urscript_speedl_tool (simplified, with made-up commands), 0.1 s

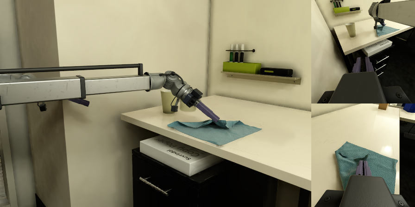R 229 279 980, 72 57 -39, -48 0 -88, 2. L -291 240 1085, 89 41 22, 23 0 -97, 13. Camera 1068, 0 22 98, 100 0 0

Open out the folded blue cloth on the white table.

right: speedl(in_tool([0.045, -0.006, -0.050, 0.25, 0.34, -0.10]), a=5)
right: rq_move(244)
left: speedl(in_tool([0.000, 0.000, 0.000, 0.00, 0.00, 0.00]), a=5)
left: rq_move(213)
